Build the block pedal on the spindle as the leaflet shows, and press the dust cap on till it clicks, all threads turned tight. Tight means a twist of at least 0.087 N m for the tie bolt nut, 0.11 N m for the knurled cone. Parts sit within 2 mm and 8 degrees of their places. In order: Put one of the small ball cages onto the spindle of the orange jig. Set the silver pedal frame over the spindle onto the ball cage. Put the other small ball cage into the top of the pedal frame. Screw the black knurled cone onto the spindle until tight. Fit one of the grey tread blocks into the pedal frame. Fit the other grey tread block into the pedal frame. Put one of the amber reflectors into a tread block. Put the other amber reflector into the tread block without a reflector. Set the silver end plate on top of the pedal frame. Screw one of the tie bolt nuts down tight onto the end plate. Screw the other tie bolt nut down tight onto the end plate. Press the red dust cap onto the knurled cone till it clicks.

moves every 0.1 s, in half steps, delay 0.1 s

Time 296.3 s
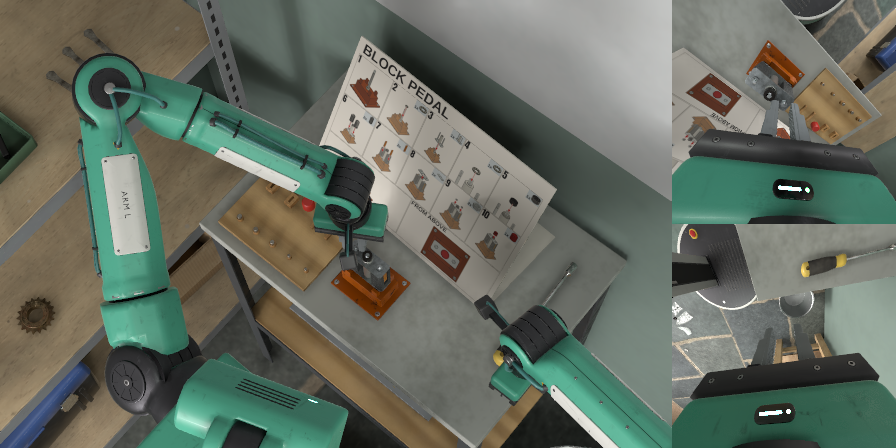C566 R534913366500600500565500576029e587841292 L471927430500600500400500509016e389834451

L499498497500400500500
L499498497500398500500e513480489
L498498499500398500500e506502501
L498498499500398500500e502506504
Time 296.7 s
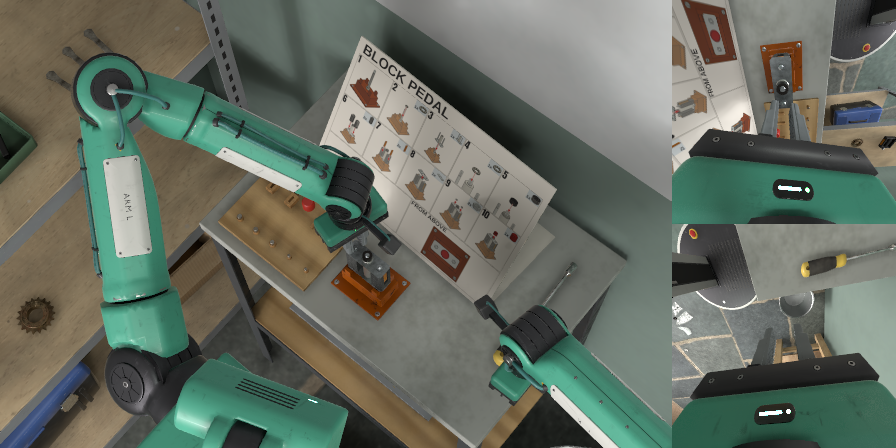C566 R534913366500600500565500576029e587841292 L471927430500600501422501437016e390829448

L498500499500398500500e507498500
L499500497499398502500e505506503
L499498497500400500500
L498498499500400500500e502502501
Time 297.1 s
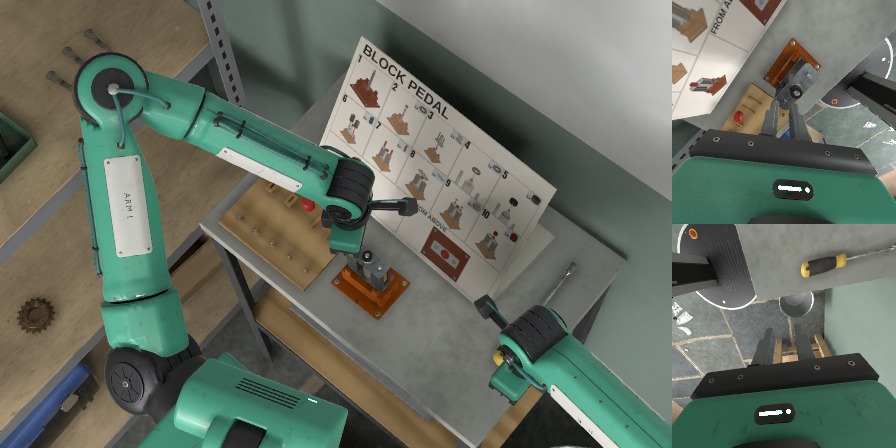C566 R534913366500600500565500576029e587841292 L471927430499600501489501401016e391829449

L498498499500398500500e500508507
L498500499500396500500
L498498499500400500500e501506503
L499498497500400500500e500510504
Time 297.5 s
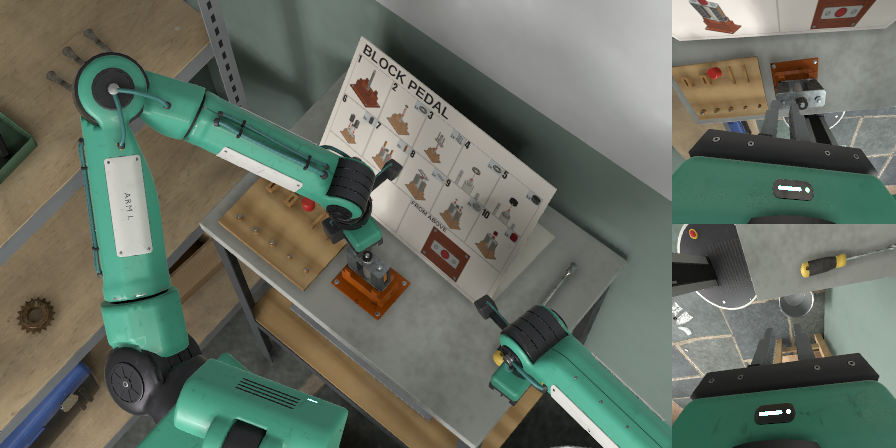C566 R534913366500600500565500576029e587841292 L470927430499600501562501422016e391828448

L499498497500398500500e504500500
L499498497500398500500e501504503
L499498497500398500500
L498500499500404500500e502500501
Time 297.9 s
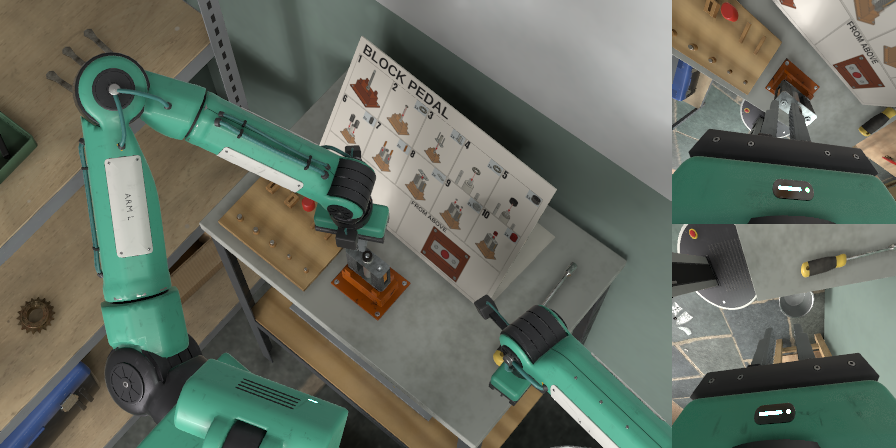C566 R534913366500600500565500576029e587841292 L471927430499600501599501487016e391829449

L498508499501428498500e499520513
L498520499501456498500e503522514
L498518499500480500500
L499508497
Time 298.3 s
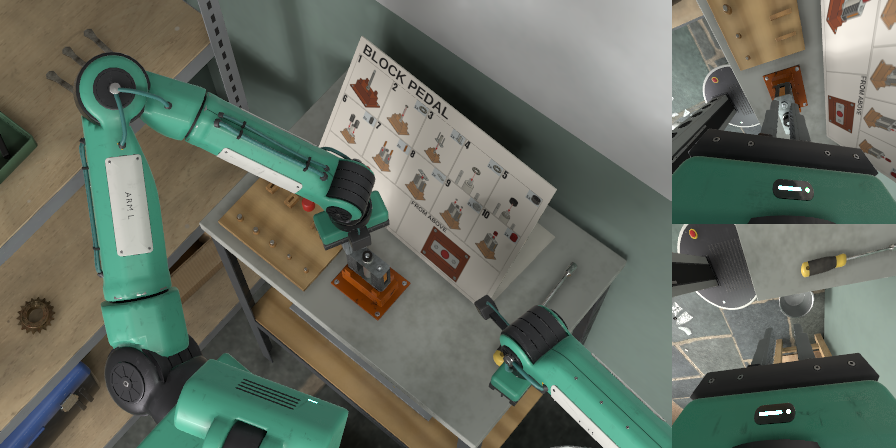C566 R534913366500600500565500576029e587841292 L470929430500600501591500541016e391831450

L499502497
hold
hold
hold
